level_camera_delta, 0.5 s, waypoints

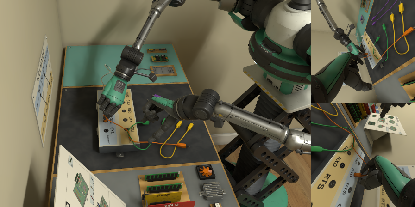R -124 739 850, -49 87 0, 1 0 -100, 6, tips 15 31 124, 16 62 125, 7 43 70, -10 40 63, -21 39 57. L 21 648 690, -63 76 -16, 25 0 -97, 48, tips 15 -2 125, 15 -86 125, 6 -44 75, -10 -40 66, -21 -39 60. Base. Camera 1629, 4 63 78, 100 -7 0

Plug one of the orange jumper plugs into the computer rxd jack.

R516467508500500500511t501494500i499510500m500500504r499500503l501499503 L501500500500500500475t500482500i500516500m500500500r500500501l499500500 B500501500
